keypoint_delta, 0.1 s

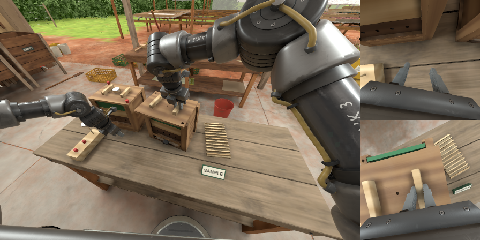R -7 362 453, 14 95 29, 91 -1 -42, 18. L -362 551 447, 6 94 34, 84 13 -52, 52. Base. Head 3 45. Camera 1480, 0 71 71, 100 0 0

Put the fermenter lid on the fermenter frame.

R510501515512499495480500509 L501499500 B500500500
